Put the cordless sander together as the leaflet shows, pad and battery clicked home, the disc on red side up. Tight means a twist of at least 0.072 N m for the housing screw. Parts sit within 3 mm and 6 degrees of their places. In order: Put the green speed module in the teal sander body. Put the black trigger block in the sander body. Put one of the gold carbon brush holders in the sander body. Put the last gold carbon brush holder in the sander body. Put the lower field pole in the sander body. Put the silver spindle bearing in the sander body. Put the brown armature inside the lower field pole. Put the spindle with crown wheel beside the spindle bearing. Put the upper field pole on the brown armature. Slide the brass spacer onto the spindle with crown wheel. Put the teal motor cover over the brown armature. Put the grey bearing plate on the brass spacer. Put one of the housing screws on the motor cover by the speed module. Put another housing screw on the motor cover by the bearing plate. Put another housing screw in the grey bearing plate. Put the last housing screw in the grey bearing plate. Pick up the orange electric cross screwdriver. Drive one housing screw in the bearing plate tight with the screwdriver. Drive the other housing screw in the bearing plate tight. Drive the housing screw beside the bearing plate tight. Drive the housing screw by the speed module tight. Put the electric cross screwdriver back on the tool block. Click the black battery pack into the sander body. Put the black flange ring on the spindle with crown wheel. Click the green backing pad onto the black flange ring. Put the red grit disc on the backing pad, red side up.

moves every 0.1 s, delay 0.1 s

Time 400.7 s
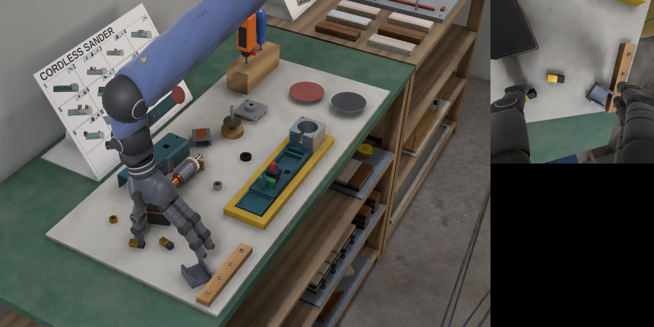C539 R459771523524596486583472452152t500408677i515591678m485591678e520640592

R500498492
R500498494
R501497497
R502495500
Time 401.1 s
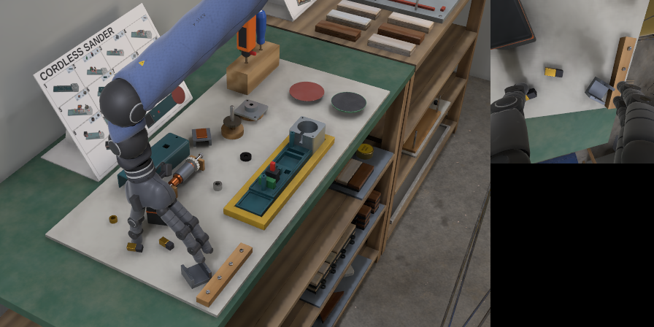C539 R458771520524596486583472452152t500408677i515591678m485591678e520640589

R502490501
R501486500
R501481499e498489499
R502480498e498488500
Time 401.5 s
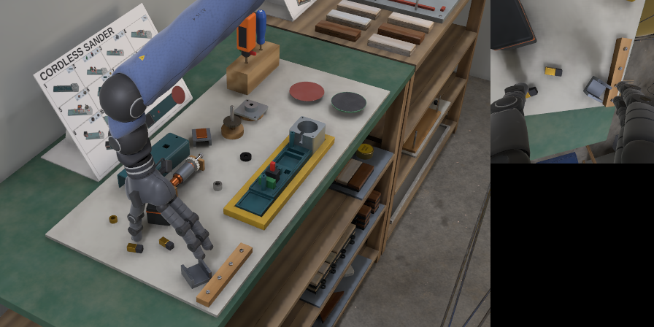C539 R458768521524596486583472452152t500408677i515591678m485591678e520638591

R501485499e499492499
hold
hold
hold
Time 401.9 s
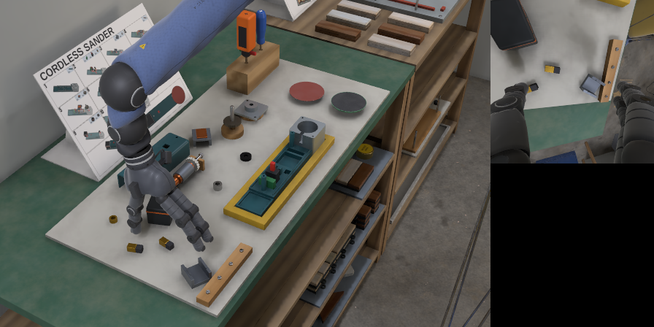C539 R459762521524596486583472452152t500408677i515591678m485591678e519634593

hold
hold
hold
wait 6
R501500500501493499500t500504500i500495500m500495500
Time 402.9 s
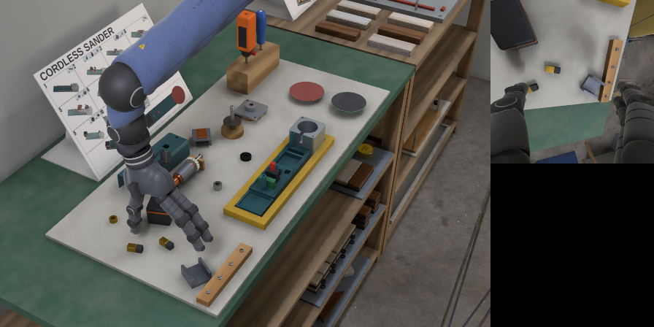C539 R459762521524596486583472452152t500408677i515591678m485591678e519634592

R501501500503486499500t500512500i500487500m500487500
R500501499505478499500i500488500m500488500
R500502500507473499500t500510499i500489500m500489500
R501502500508470500500t500507500i500488500m500488500
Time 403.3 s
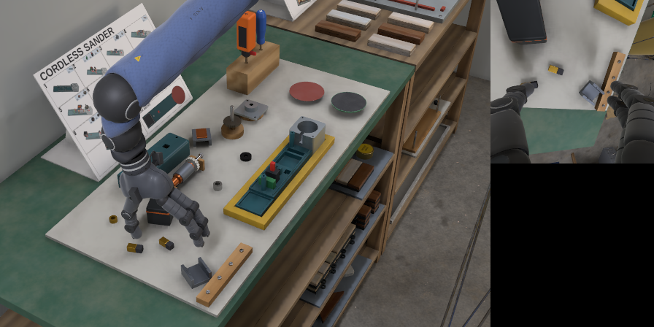C539 R458764522528596499593472476133t500421677i515577678m485577678e518632577

R502501500509470501500t500506500i500488500m500488500
R502501501509470501500t500506500i500488500m500488500
R502501501508470502500t500507500i500488500m500488500
R502502501508470503500t500508500i500488500m500488500
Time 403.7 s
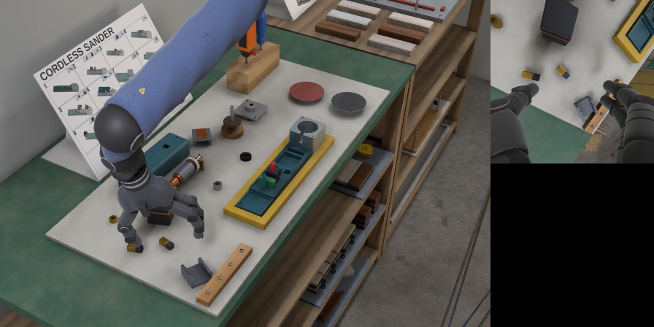C539 R458765523524595518596474509113t500428677i515564678m485564678e518629563

R503502502508470504500t500508500i500488500m500488500e501496481
R504502501507470504500t500509499i500488499m500488499e500500492
R504502501507470504500t500509500i500488494m500488494e501500501
R504502502506470505500t500510499i500488488m500488488e498498506
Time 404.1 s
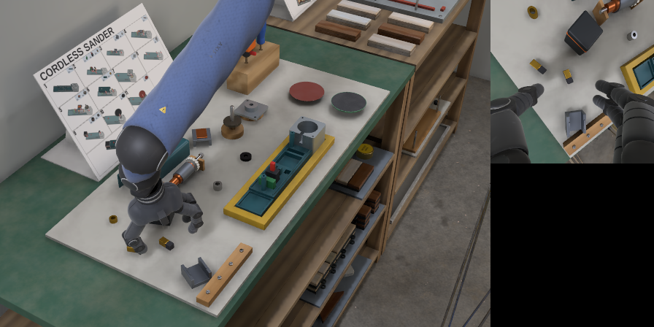C539 R459766524505593536582476551084t500440677i515546676m485546676e519625558

R504503502505470506500t500510500i500487484m500487484e498496515
R504503503505470507500t500510500i500489488m500489488e498502525
R504503504504470507500t500512492i500489494m500490494e497509531
R503502504503471507500t500512487i500490498m500491498e498504533
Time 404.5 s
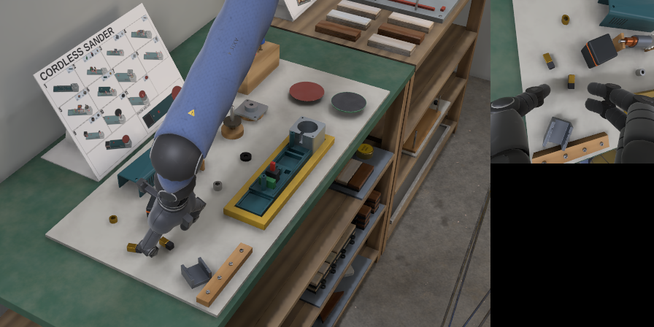C539 R459768525484590539559477577059t500450676i515532661m485532661e518623564

R503504505502472507500t500512483i500489499m500489499e499507537
R503506503501479505500t500511489i500494500m500494500e500510530
R503509502501488503500t500509495i500495500m500495500e501514519
R501506500500494502500t500507499e501511510
